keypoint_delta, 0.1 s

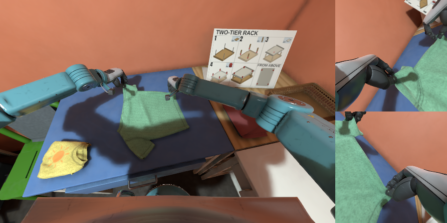R 23 482 470, -6 98 19, -31 -20 93, 0, tips 15 44 122, 22 53 125, 5 52 124. L -221 425 459, 8 97 25, -30 26 -92, 0, tips 19 -47 121, 21 -58 126, 4 -48 122. Base. Head 0 55. Camera 1314, 0 82 57, 100 0 0

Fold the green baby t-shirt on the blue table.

Rt504528485i497478489m500491496 L495491494498500497501498505t501476487i498525489m500505497 B500500500 E500500
